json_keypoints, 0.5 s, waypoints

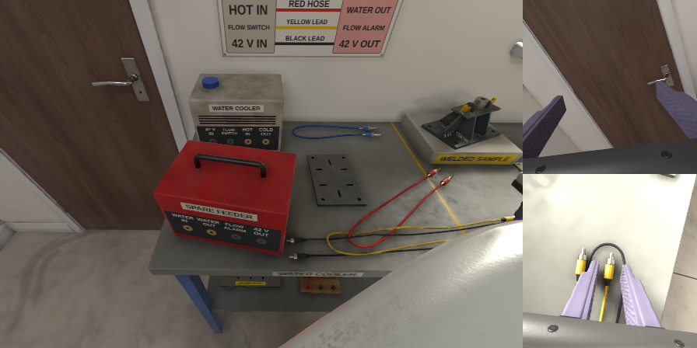R 91 -727 869, -13 -33 -93, -92 38 0, 31. L 424 291 1395, 98 -13 -15, -17 -93 -31, 128. Base. Head -29 46. Camera 140 -39 1365, 61 -34 -72, -48 -87 0
{"right": {"points": [107.1, -687.4, 981.0, 114.6, -737.0, 869.0, 67.7, -717.7, 868.8]}, "left": {"points": [305.9, 306.6, 1413.1, 410.8, 221.9, 1371.9, 436.2, 360.2, 1418.2]}, "base": [0.0, 0.0, 0.000], "head": [-0.506, 0.803]}

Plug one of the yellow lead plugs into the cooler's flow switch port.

{"right": {"points": [107.6, -686.5, 976.5, 100.4, -731.0, 864.9, 81.9, -723.4, 864.9]}, "left": {"points": [305.9, 306.3, 1413.1, 410.9, 221.6, 1371.9, 436.3, 359.9, 1418.2]}}
